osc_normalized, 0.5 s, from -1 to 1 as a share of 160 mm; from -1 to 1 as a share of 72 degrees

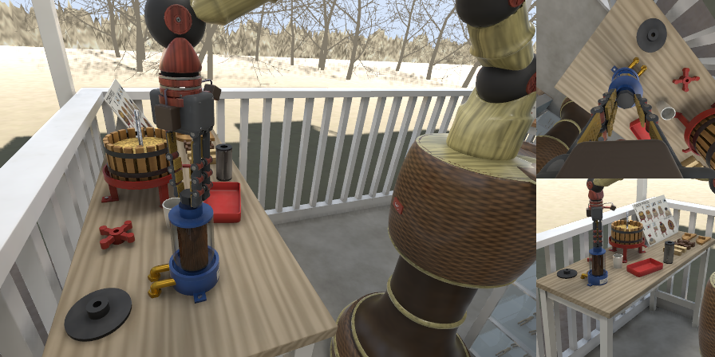R 747 272 223, 0 -1 -100, 92 -39 0, 36. Camera 609 735 492, -1 -89 -45, -100 -2 6

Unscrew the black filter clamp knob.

[0.000, -0.001, 0.000, 0.011, 0.000, 0.819, 0.60]
